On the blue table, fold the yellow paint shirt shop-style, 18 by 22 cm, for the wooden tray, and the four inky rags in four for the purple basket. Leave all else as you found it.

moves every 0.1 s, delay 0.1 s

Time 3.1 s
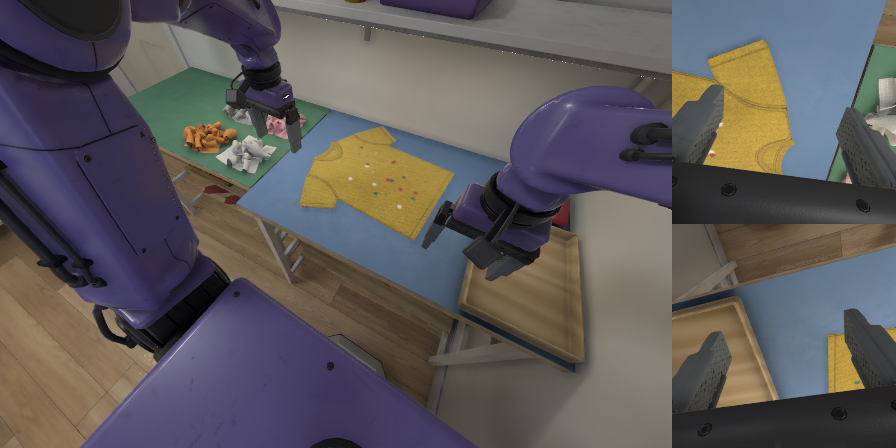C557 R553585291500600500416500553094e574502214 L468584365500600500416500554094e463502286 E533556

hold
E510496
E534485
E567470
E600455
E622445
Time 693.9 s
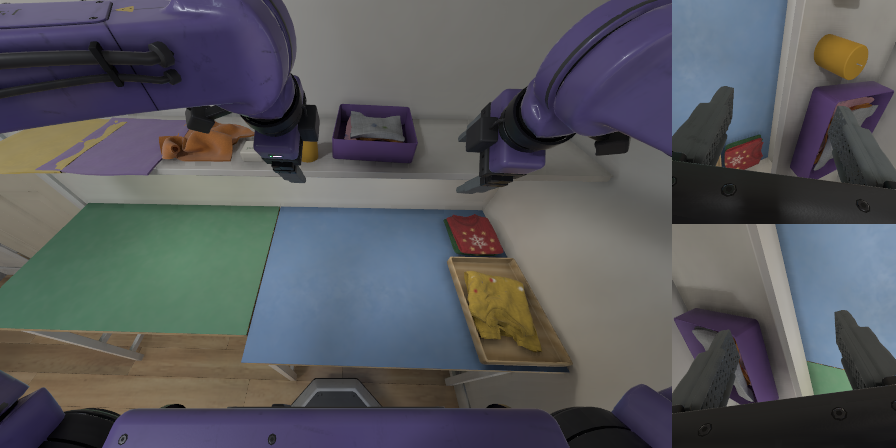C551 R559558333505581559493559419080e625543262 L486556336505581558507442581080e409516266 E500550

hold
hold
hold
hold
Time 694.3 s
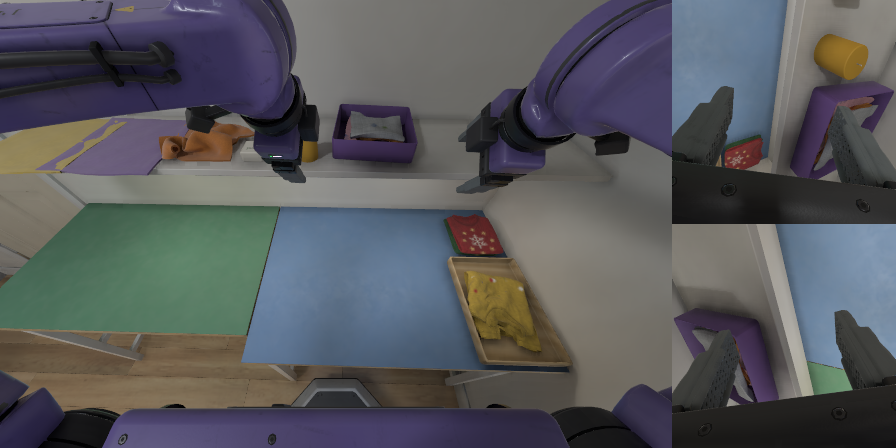C551 R559558333505581559493559419080e625543262 L486556336505581558507441581080e409516266 E500550

done
